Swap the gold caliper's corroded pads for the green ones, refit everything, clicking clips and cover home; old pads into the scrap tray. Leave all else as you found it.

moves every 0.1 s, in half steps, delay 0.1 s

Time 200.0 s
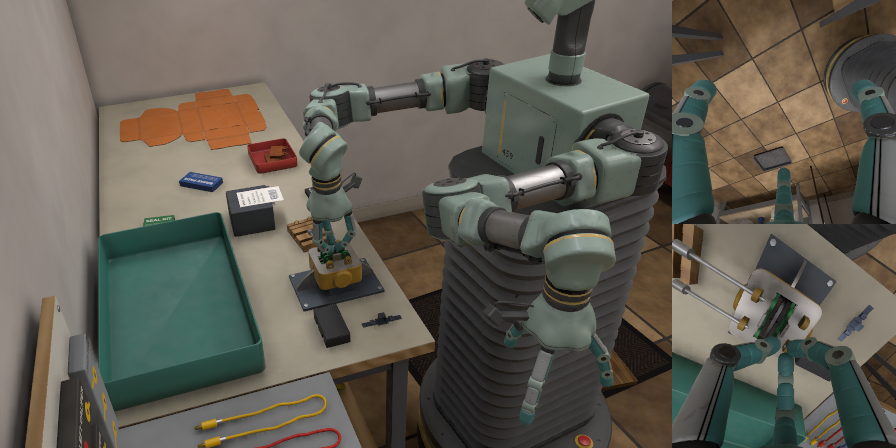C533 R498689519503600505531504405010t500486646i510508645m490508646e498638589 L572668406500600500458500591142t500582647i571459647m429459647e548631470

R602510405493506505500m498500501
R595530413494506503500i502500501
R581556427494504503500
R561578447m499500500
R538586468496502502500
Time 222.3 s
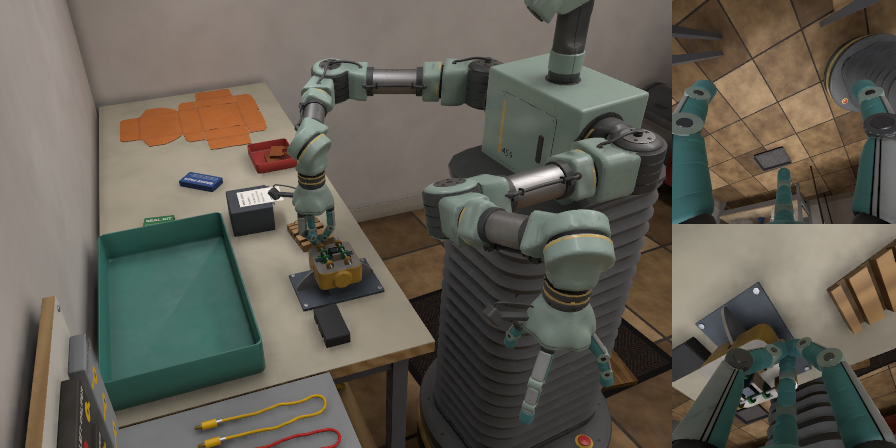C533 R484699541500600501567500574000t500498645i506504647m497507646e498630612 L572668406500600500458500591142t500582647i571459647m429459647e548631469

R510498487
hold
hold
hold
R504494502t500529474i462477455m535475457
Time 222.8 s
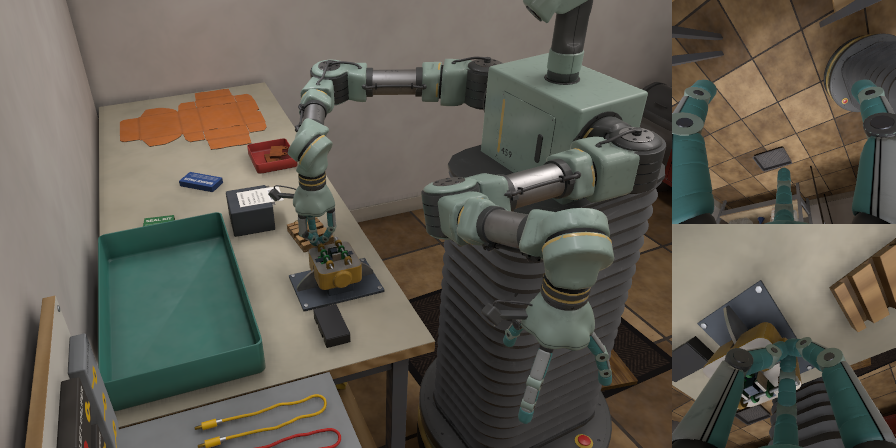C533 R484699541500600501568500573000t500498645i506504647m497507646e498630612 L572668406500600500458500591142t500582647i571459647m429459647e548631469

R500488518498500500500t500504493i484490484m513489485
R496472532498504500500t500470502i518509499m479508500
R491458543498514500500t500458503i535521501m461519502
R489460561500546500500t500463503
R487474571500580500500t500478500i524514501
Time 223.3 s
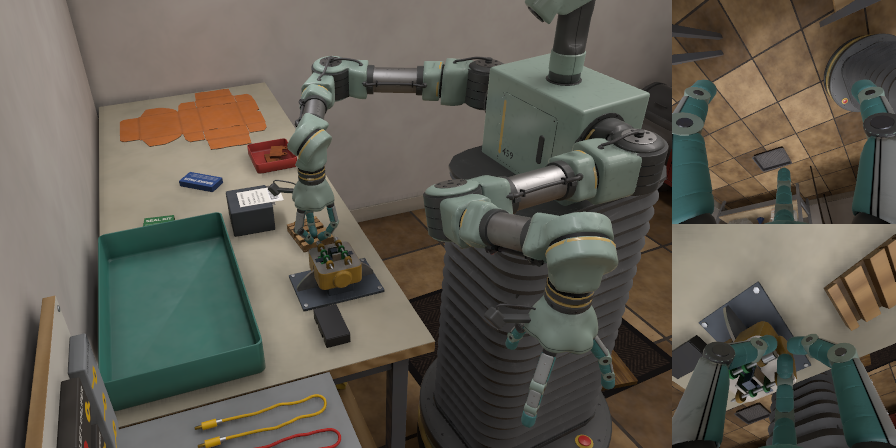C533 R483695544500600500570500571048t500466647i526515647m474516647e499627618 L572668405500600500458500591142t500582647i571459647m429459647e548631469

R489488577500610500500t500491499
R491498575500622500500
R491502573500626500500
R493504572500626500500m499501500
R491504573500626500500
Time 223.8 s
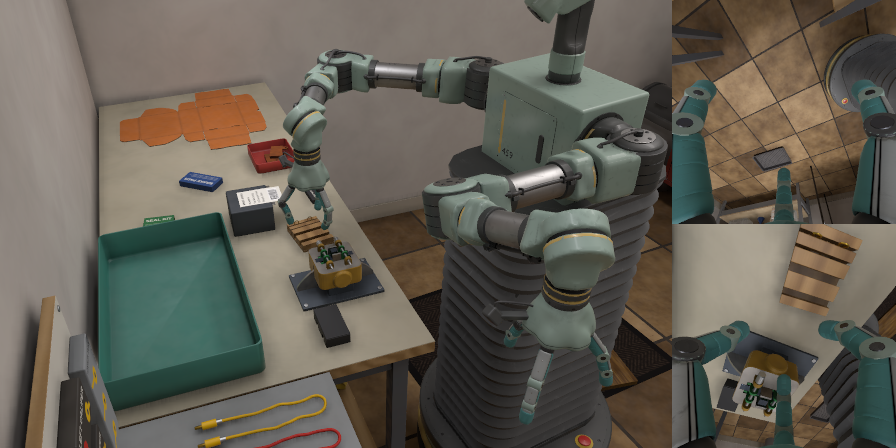C533 R481693559500600500600500503081t500451646i542524646m458524647e503630631 L572668406500600500458500591142t500582647i571459647m429459647e548631469

R493506574500626498500
R491510571498622500500
R492514568500614500500
R493520562500598500500
R494526552500582500500
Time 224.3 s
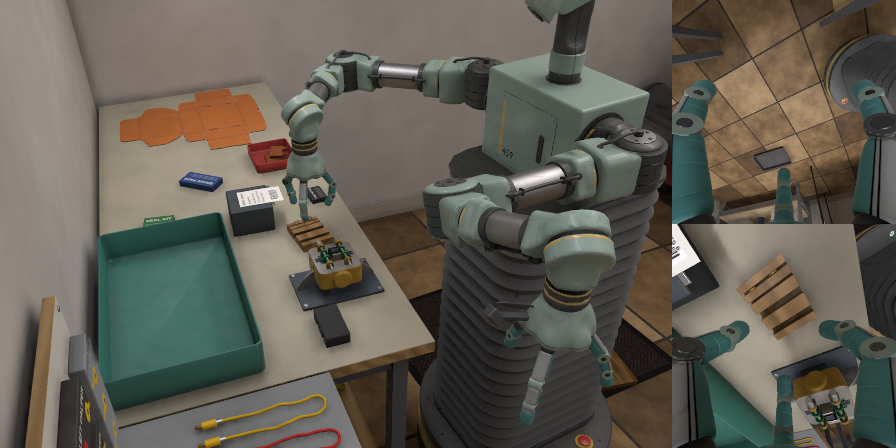C533 R479694573500600500568500427082t500451646i542524646m458524647e508635642 L572668406500600500458500591142t500582647i571459647m429459647e548631469

R498530538500554500500
R499530524500530500500
R501522512
hold
hold
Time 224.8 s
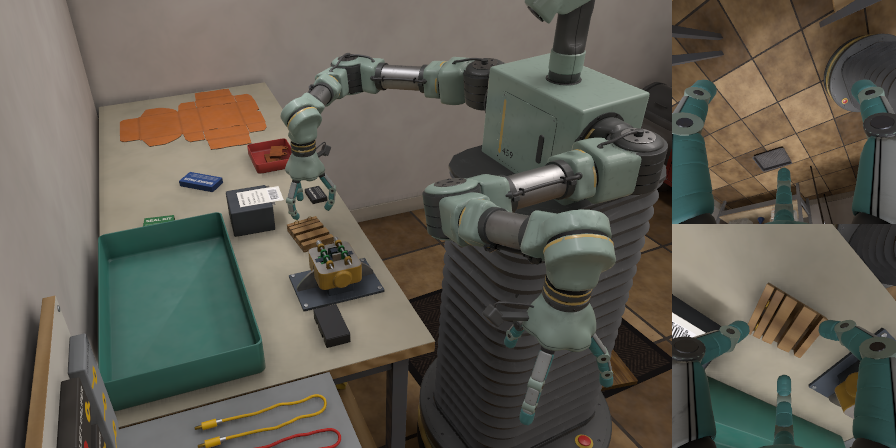C533 R478699579500600500543500410082t500451646i543524646m458524647e510639646 L572668406500600500458500591142t500582647i571459647m429459647e548631469

hold
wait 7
R502514504t500492500i507504500m492504500
R502526504t500483500i514508500m485508500
R502536504i513508500m486508500
R502538502i509505500
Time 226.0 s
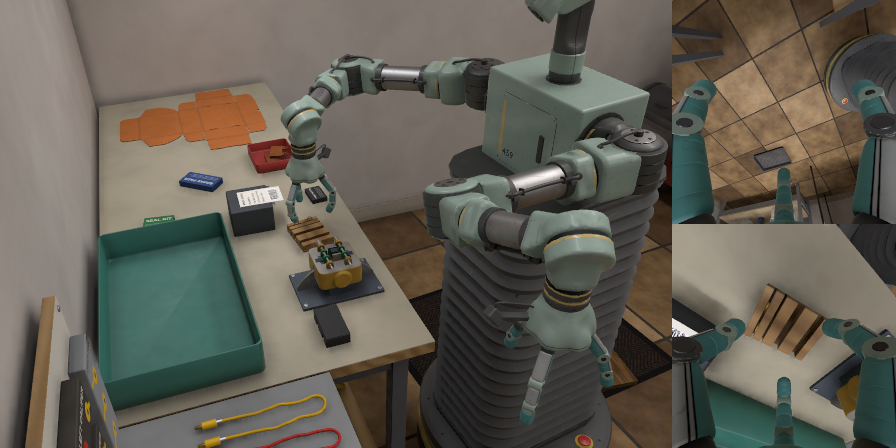C533 R478702579500600500543500410103t500440647i551529647m448530647e510640645 L572668406500600500458500591142t500582647i571459647m429459647e548631469

R500538502
R502540502
R502540502
R502540502
R502540504
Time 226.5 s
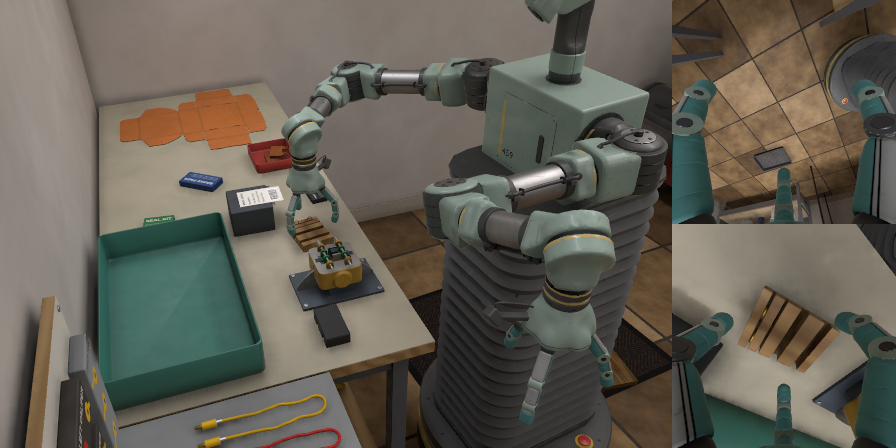C533 R478709579500600500543500410115t500435646i557533647m443533647e510644645 L572668406500600500458500591142t500582647i571459647m429459647e548631469

R502538504
R502536504
R500530502
R502522502
hold
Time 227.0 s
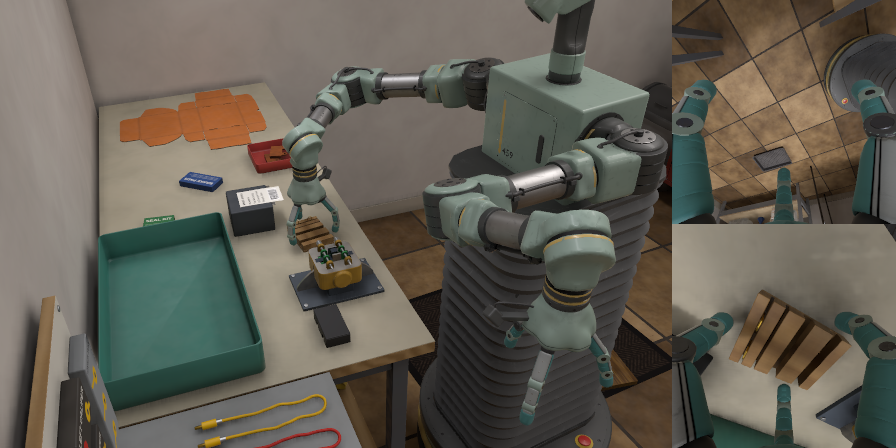C533 R478717579500600500543500410115t500434646i557533647m443533647e511647644 L572668406500600500458500591142t500582647i571459647m429459647e548631469

hold
hold
hold
Rt500508500i493496500m506496500
Ri490495500m509495500
Rt500506500i491495500m509495500
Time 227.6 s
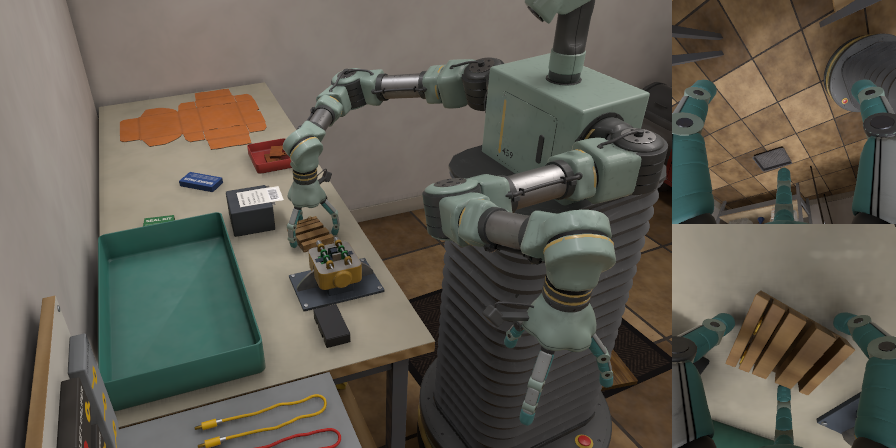C533 R478717579500600500543500410104t500440647i552530647m448530647e511648644 L572668406500600500458500591142t500582647i571459647m429459647e548631469

Rt500506500i496498500m504498500
Rt500502500i500500499m500500499
Rt500498501i495497500m505497500
Rt500502501i488494500m511494500
Rt500507500i484491499m515491499
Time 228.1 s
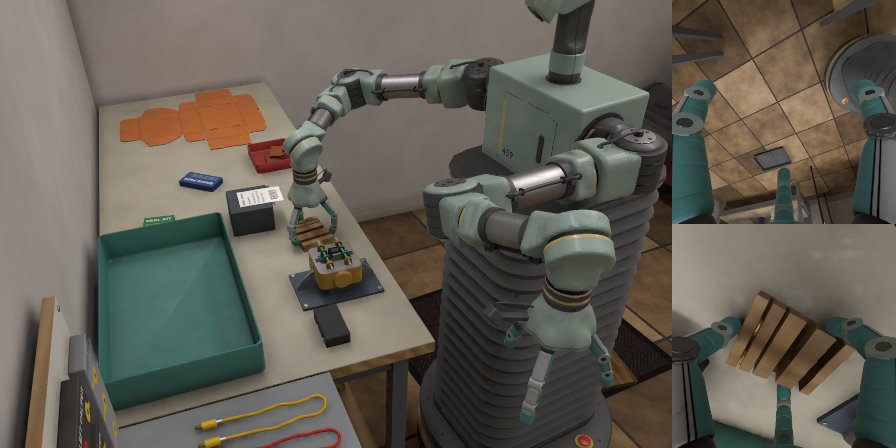C533 R478717579500600500543500410096t500442647i548526647m451527647e511648644 L572668406500600500458500591142t500582647i571459647m429459647e548631469

hold
Rm515494499
Ri486494499
hold
hold
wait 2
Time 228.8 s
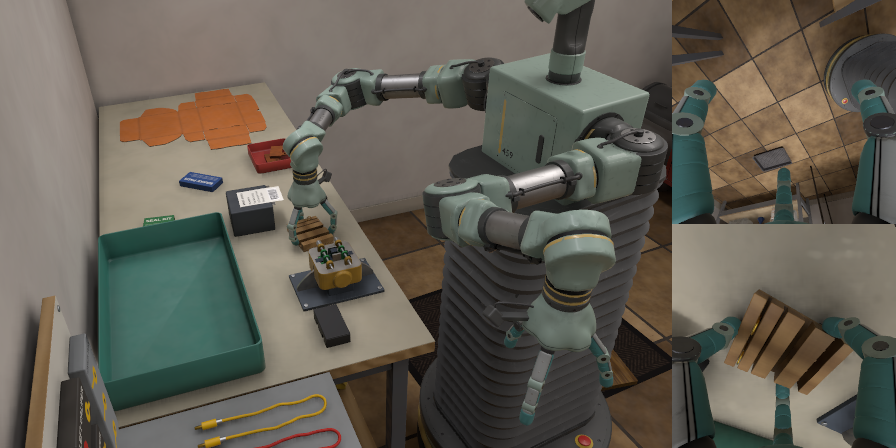C533 R478717579500600500543500410094t500443647i547525647m452526647e511648644 L572668406500600500458500591142t500582647i571459647m429459647e548631469

hold
R502500496
R506500487
R509500475
R512500469
R512500465
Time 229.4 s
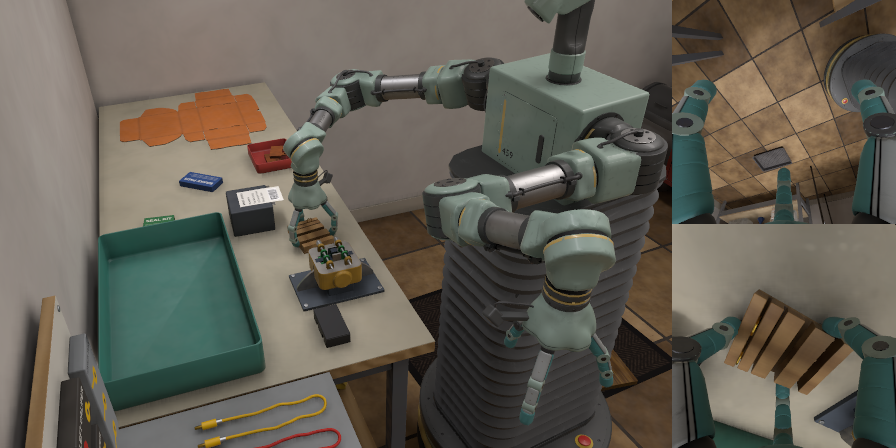C533 R479717575500600500543500410094t500443647i547525647m452526647e509648642 L572668406500600500458500591142t500582647i571459647m429459647e548631469

R512500465
R512500465
R512500467
R512500469
R511500471i485495499m515496499
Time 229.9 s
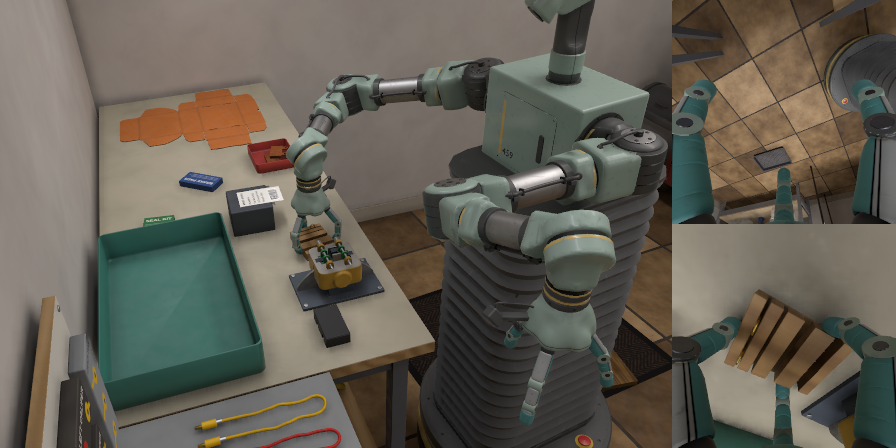C533 R481717568500600500543500410094t500443647i547525647m452526647e507649636 L572668406500600500458500591142t500582647i571459647m429459647e548631469

R509500479
R506500487
hold
hold
hold
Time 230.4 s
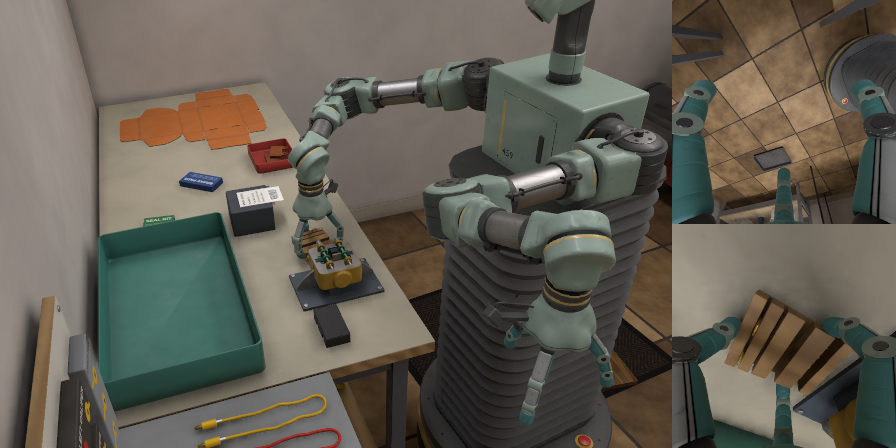C533 R482717565500600500543500410094t500444647i547525647m452526647e506650634 L572668406500600500458500591142t500582647i571459647m429459647e548631469

Rm515495499
hold
Ri485495499
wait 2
Rt500503500i492498500m508497500
Rt500499500i500499500m500500501
Rt500498500i501501500m499501500
Rt500497500i502501500m498501500
Rt500496500i503502500m497502500
Rt500495500i507505500m494504500
Ri505505500m496504500
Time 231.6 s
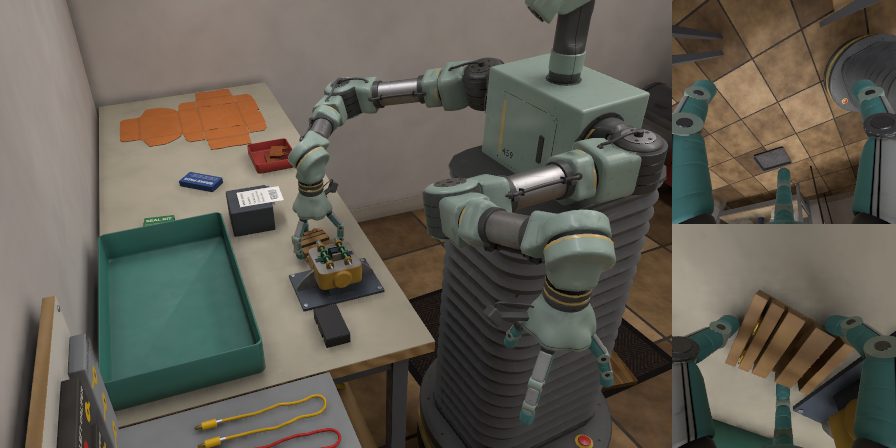C533 R482717565500600500543500410104t500438647i551528647m448529647e506650634 L572668406500600500458500591142t500582647i571459647m429459647e548631469

hold
hold
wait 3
R502494504e487492474
R502480504
R502470504
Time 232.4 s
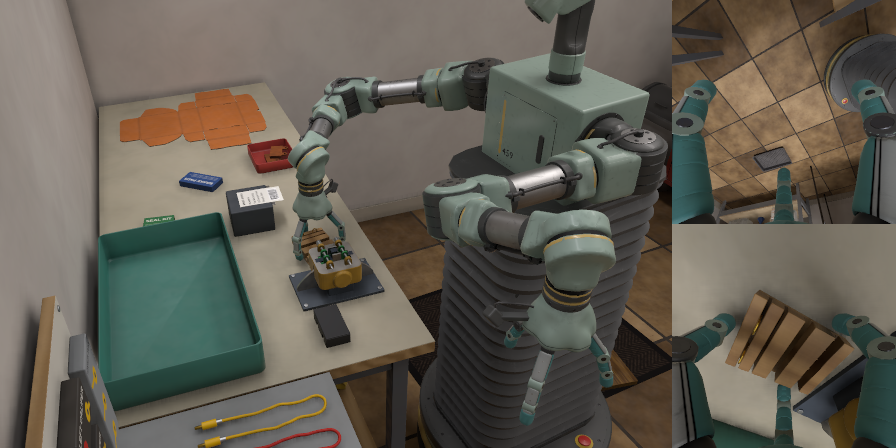C533 R482716565500600500543500410110t500437647i554531647m446531647e506649634 L572668406500600500458500591142t500582647i571459647m429459647e548631469

R502468502
R504476502
hold
hold
hold
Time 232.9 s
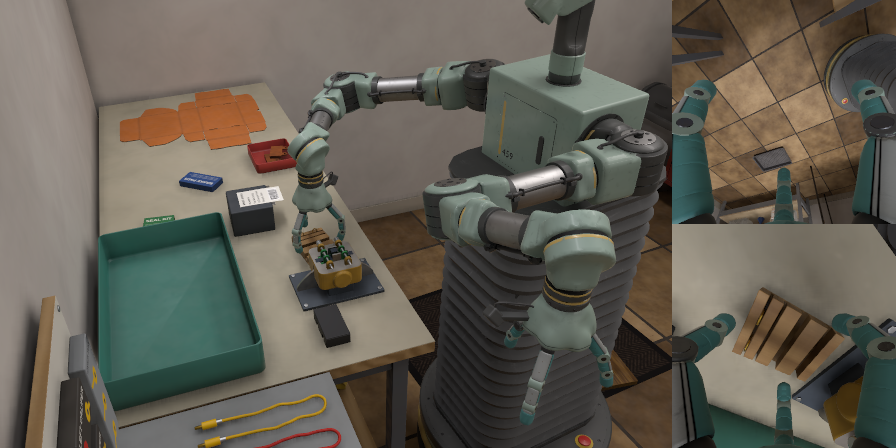C533 R482712565500600500543500410110t500437647i554531647m446531647e505646634 L572668406500600500458500591142t500582647i571459647m429459647e548631469

hold
R497482506500476500500t500511500i493496500m506496500
R495466507500450500500t500515500i490494500m510495500
R491452511500414502500t500512500i490494500m510495500
R490454513500390500500i490494500m510495500
R488462513500372500500i490494500m510494500
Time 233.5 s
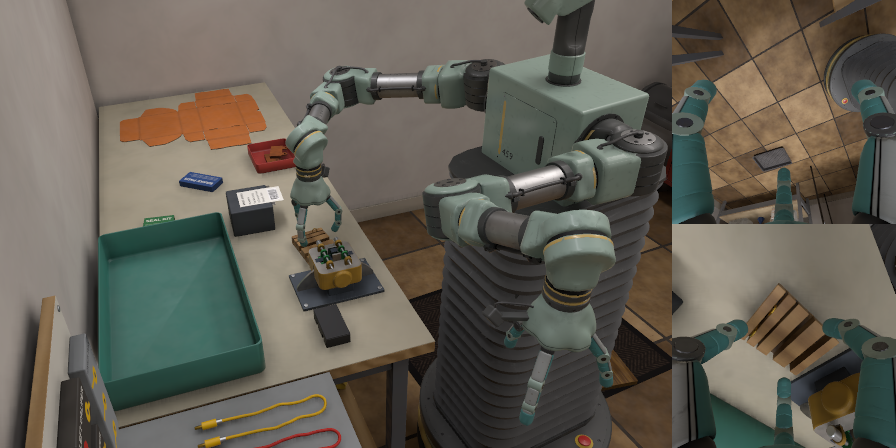C533 R481706566500600500573500432084t500450647i544525647m456526647e505640635 L572668406500600500458500591142t500582647i571459647m429459647e548631469

R488470513500366500500t500502500i490494500m510494500
R488480513498364500500t500507500i489494500m510494500
R490486513500364500500t500512500i489494500m511494500
R490492513500362500500t500512500i489494500m511493500
R490496513500362500500t500513500i489494500m511493500
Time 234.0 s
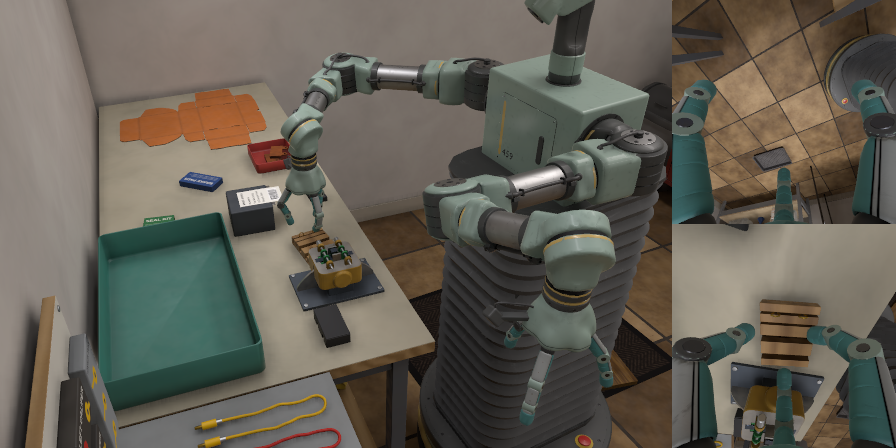C533 R478701568500600500598500519053t500462647i528516647m472517647e505633636 L572668406500600500458500591142t500582647i571459647m429459647e548631469

R488498513500362500500t500513500i489494500m511493500
R490500513500362500500t500513499i489494499m511494499
R490502513500362500500t500513499i495497499m506497499
R490504513500362500500t500506500i496497500m505497500
R490504513498366500500t500505500
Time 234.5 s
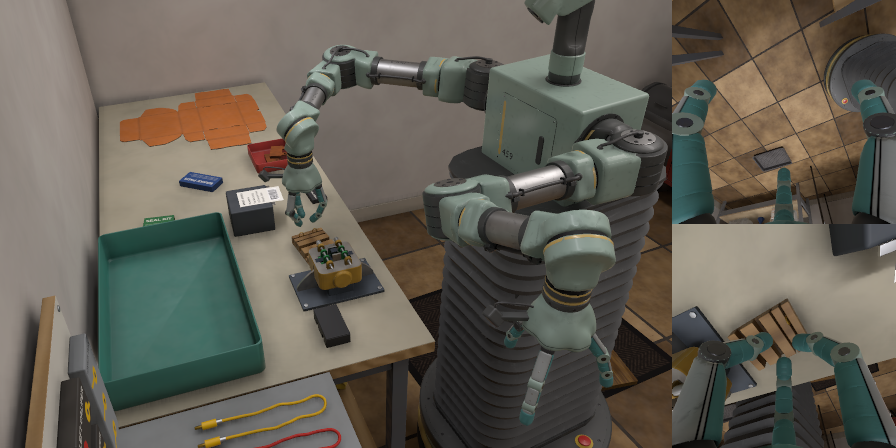C533 R476701570500600500540500591022t500480646i516509646m484509647e505629636 L572668406500600500458500591142t500582647i571459647m429459647e548631469

R491506511498372500500t500501499i498499499m502499499
R491508511498388500500t500506498i493496497m507496497
R493512511500404500500t500502500i497499499m503499499
R493518509500432500500t500505498i493496497m506496497
R495520507500454502500t500499501i503502501m497502501
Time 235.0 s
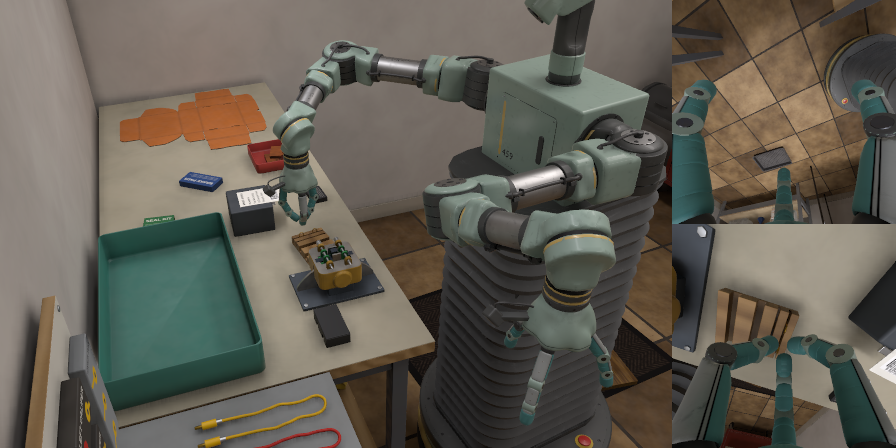C533 R474703571501600500466500594010t500485645i510506645m490506645e505627636 L572668406500600500458500591142t500582647i571459647m429459647e548631469

R497516506i504502502
R501510506500490500500
hold
hold
hold
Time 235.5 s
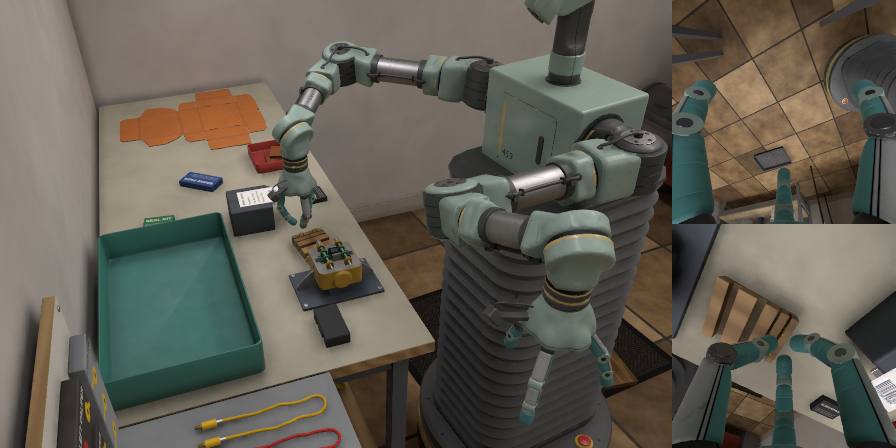C533 R473705572500600500457500590016t500484646i514508647m486508646e505627636 L572668406500600500458500591142t500582647i571459647m429459647e548631469

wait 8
R500514502
R500526502
R500536502
R500538502500500502500
R500534502
R502528502
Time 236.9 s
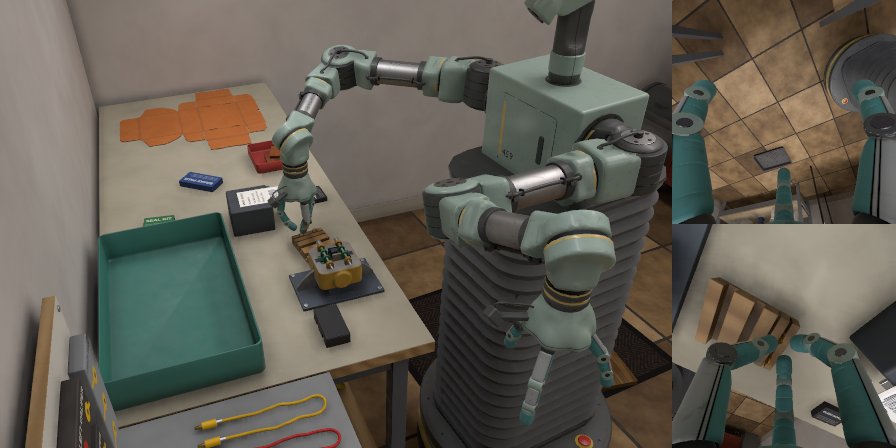C533 R473710571500600500457500590016t500484646i514508647m486508646e504631635 L572668406500600500458500591142t500582647i571459647m429459647e548631469

R502516502
hold
hold
R502502502
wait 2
Rt500504500i495497500m503498501
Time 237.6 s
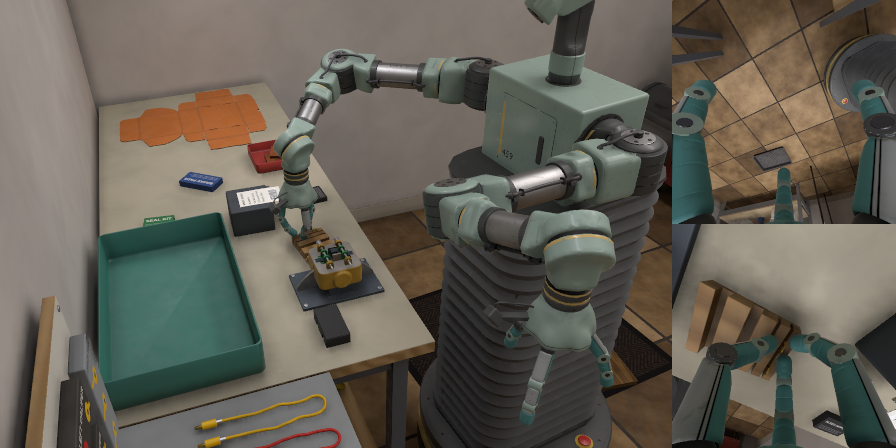C533 R473713571500600500457500590016t500484646i514508647m486508646e504632635 L572668406500600500458500591142t500582647i571459647m429459647e548631469

R502502504
Rt500505500m504498500
R502504504t500505500i495497500m505497500
Rt500504500i495497500m505497500
Rt500505500i495497500m505497500
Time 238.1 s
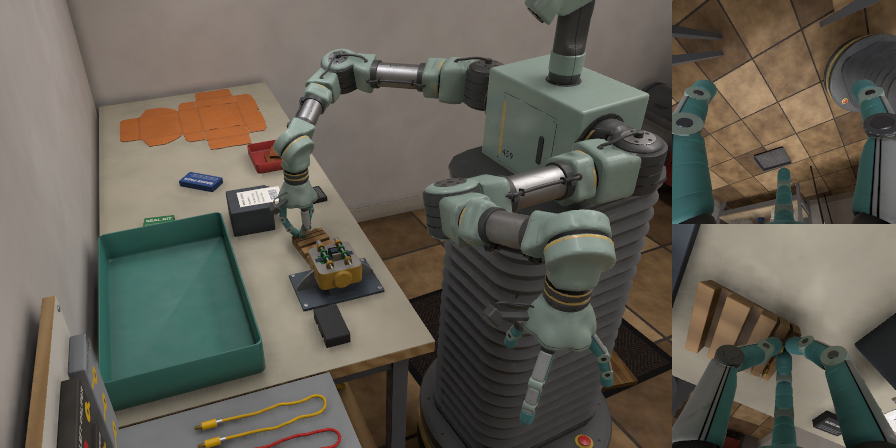C533 R473713571500600500457500590004t500490647i508505647m491505647e504632635 L572668406500600500458500591142t500582647i571459647m429459647e548631469

Rt500503498i496498497m504498497
R502504502t500509495i490494493m510494493
R502494502t500513492i484490488m515490489
R504480502t500514492i484489488m514490489
R502464504i484489488m514490490
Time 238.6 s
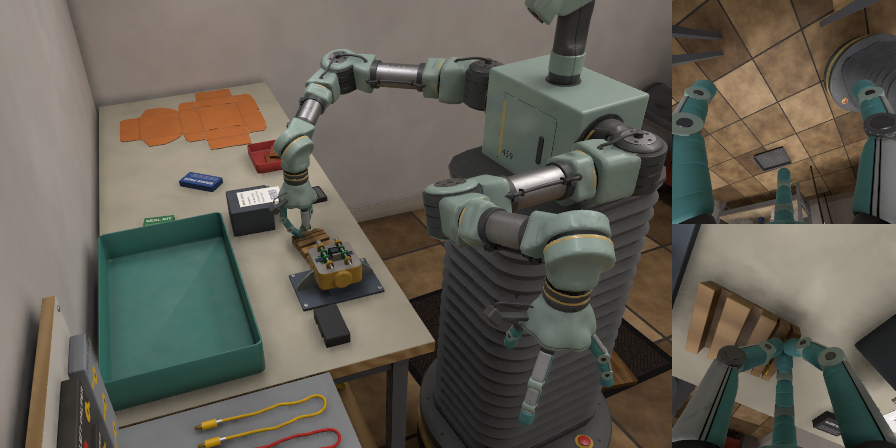C533 R473712571500600500457500590000t500491646i506504646m494504645e504631635 L572668406500600500458500591142t500582647i571459647m429459647e548631469

R502456504
R502456504
R502460502
R502474502
hold
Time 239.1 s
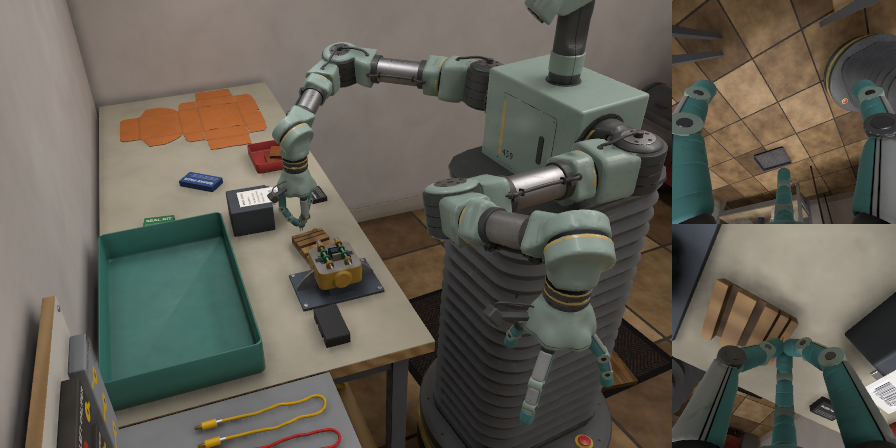C533 R473704571499600500457500590000t500491646i506504646m494504645e505627636 L572668406500600500458500591142t500582647i571459647m429459647e548631469

R502496504
hold
hold
R504474498t500514492i485488489m512490491
R507446491
R511412473
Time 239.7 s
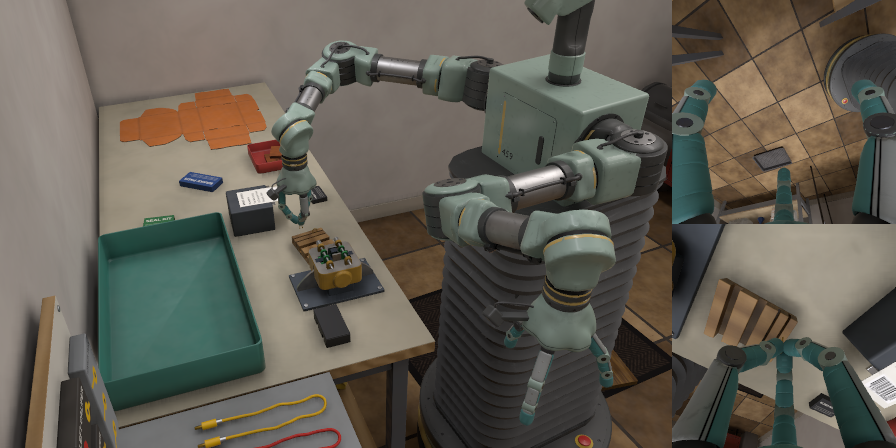C533 R473702571500600500457500590000t500491646i506504646m494504645e505625636 L572668406500600500458500591142t500582647i571459647m429459647e548631469

R519400456502502498500
R529414425502504498500
R538442398504506497500
R545472376504508497500
R548488369504508497500
